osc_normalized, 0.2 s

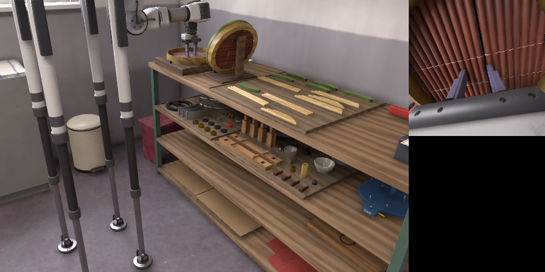R 761 340 890, -1 1 -100, 100 -2 -1, 42. Base. Camera -392 -1392 1365, 53 73 -44, 81 -58 2

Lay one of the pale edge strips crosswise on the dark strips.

[0.000, 0.000, 0.075, 0.000, 0.000, 0.000, 0.04, 0.000, 0.000, 0.000]
